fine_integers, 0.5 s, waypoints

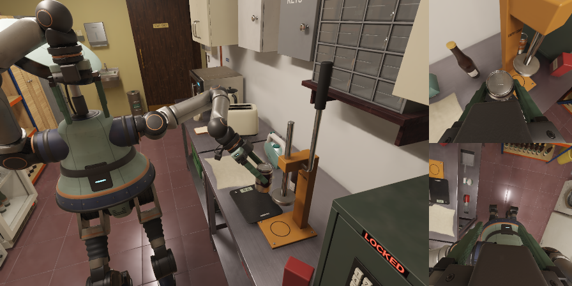R 280 53 452, 0 0 -100, 0 -100 0, 80. L 377 538 175, 41 56 -72, 82 -58 2, 56. Camera 946 169 668, -83 29 -48, 35 93 -6
27979,5311,45190,-31409,22,9,8000,37667,53834,17529,-23442,-12245,-9595,5624

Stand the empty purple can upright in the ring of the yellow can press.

27959,5317,45205,-31403,22,3,8000,40114,49360,12985,-23476,-12250,-9567,5404
